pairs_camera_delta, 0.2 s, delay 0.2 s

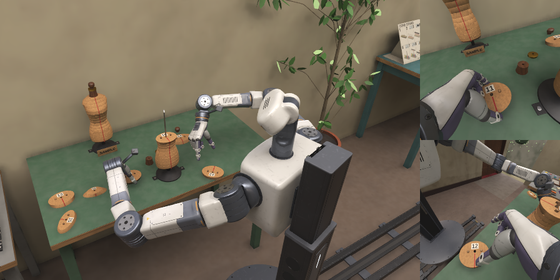R -19 54 1582, 32 89 32, -61 45 -65, 66, tips 15 -8 124, 15 102 125, 6 44 74, -10 40 66, -22 39 60. L -365 164 1612, 34 60 73, 59 47 -66, 52, tips 15 -1 125, 15 -92 126, 6 -44 71, -10 -40 63, -21 -39 57. Base. Camera 1889, 1 -81 -59

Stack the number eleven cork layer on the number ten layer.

R: grip=-1 thumb thumb_x=+0 thumb_y=+0 thumb_z=+0 middle middle_x=+0 middle_y=+0 middle_z=-1 ring ring_x=+0 ring_y=+0 ring_z=+0 little little_x=+1 little_y=+1 little_z=-1 | L: position x=+7 y=-47 z=-33 rotation rx=-0.1 ry=+0.3 rz=+0.0 grip=-15 thumb thumb_x=+1 thumb_y=-16 thumb_z=+0 index index_x=+1 index_y=+14 index_z=+0 middle middle_x=+0 middle_y=+0 middle_z=-5 ring ring_x=+0 ring_y=+0 ring_z=-4 little little_x=+0 little_y=+0 little_z=-4 | base forward=+0 left=+0 turn_left=+0.0
